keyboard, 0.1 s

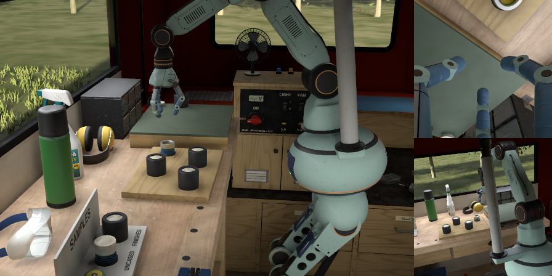R -142 472 1628, 0 100 0, -100 0 0, 52, tips 0 -34 147, 30 17 146, -29 17 147. Base. Camera 609, 0 33 94, 100 0 0

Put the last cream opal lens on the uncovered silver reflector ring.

> a4 r2 w23 q1
